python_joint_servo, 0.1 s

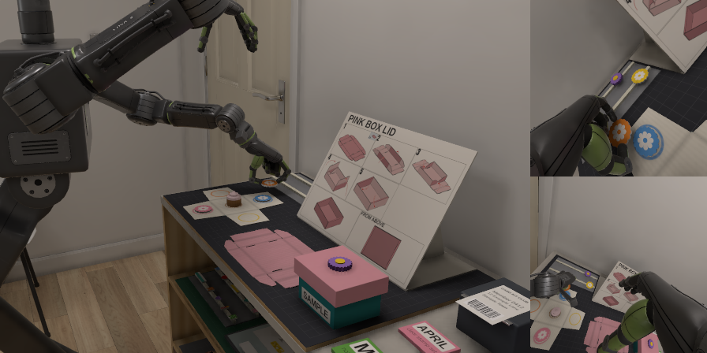R joints 121 7 -77 91 -96 103 -97, 422 63 1245, 0 0 -100, 100 0 0, 96, tips 15 -12 123, 21 106 124, 4 106 125, -13 107 122, -28 104 102. L joints 50 42 -62 95 36 -63 44, 564 198 845, 1 0 -100, -99 11 -1, 26, tips 16 -18 107, 17 -74 108, 6 -44 63, -10 -42 56, -22 -41 51. Torso joints 433. Base. Camera 168 -1205 1362, 25 91 -32, 96 -26 0
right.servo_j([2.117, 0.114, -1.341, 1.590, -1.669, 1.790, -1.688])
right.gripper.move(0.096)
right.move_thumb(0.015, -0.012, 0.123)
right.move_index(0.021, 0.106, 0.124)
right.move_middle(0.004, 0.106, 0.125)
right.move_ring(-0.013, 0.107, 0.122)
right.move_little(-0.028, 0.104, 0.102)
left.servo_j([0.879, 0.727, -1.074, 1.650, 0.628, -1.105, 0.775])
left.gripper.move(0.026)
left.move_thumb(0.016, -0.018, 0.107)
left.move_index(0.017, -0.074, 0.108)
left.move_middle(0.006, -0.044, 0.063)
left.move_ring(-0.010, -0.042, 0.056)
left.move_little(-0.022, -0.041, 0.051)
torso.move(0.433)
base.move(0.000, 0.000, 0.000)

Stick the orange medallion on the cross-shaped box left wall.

right.servo_j([2.116, 0.115, -1.342, 1.591, -1.670, 1.789, -1.689])
left.servo_j([0.783, 0.878, -1.051, 1.860, 0.610, -1.118, 0.845])
left.gripper.move(0.011)
left.move_thumb(0.016, -0.023, 0.105)
left.move_index(0.018, -0.068, 0.107)
left.move_ring(-0.010, -0.043, 0.056)
left.move_little(-0.021, -0.041, 0.051)
